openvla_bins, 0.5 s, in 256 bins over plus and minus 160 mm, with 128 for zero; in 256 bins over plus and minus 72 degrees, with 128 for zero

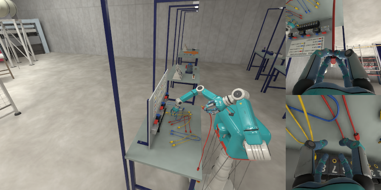R 402 260 1858, -23 83 50, -75 18 -64, 44, tips 0 -28 123, 28 0 123, 0 29 123, -28 0 123. L 430 101 935, -55 47 69, 5 84 -53, 12, tips 0 9 121, 9 0 122, 0 -17 123, -17 0 123. Base. Camera 1230, -2 -88 -48

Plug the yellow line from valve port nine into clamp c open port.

165 191 66 127 94 109 89 128 128 128 128 128 128 128 128 128 128 128 128 128 128 128 128 128 128 0 128 128 128 128 128 128 128 128 128 128 128 128 128 128 128
